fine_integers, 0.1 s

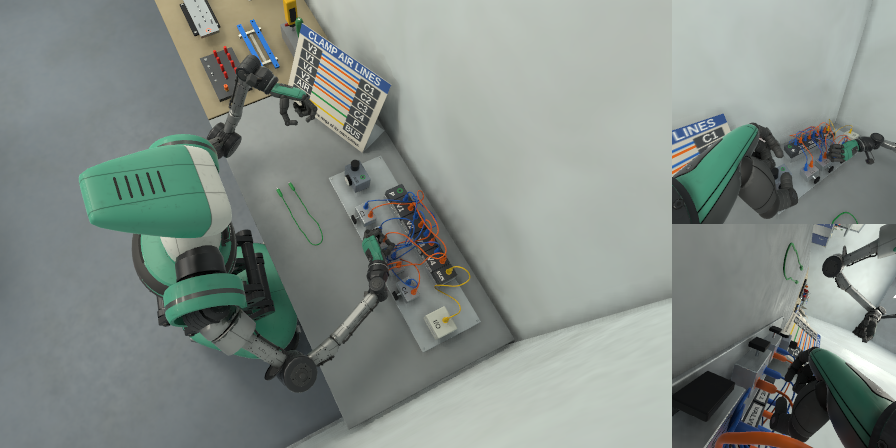R 594 -69 81, 77 51 -37, -55 84 1, 13, tips 17 27 106, 17 67 108, 7 43 74, -10 40 66, -22 40 58. L 411 257 323, 8 -70 -71, -98 9 -20, 12, tips 17 -28 106, 17 -67 108, 7 -44 74, -10 -40 66, -21 -39 59. Base. Camera 304 -496 1425, 10 35 -93, 96 -27 0
59406,-6921,8148,-5580,18916,3936,1290,1716,2710,10624,1725,6690,10761,661,4311,7392,-988,3992,6582,-2171,3964,5849,41111,25684,32327,16539,-19616,8913,1232,1707,-2787,10613,1723,-6668,10792,655,-4370,7395,-984,-4030,6576,-2134,-3906,5937,0,0,0

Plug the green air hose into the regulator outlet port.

57390,-7977,10655,-5426,19208,3761,1253,1734,2679,10607,1734,6723,10730,661,4315,7407,-993,3985,6595,-2150,3972,5859,41091,25675,32328,16541,-19616,8918,1227,1705,-2782,10613,1676,-6648,10785,654,-4376,7410,-991,-4038,6534,-2080,-3957,5950,-3,4,2
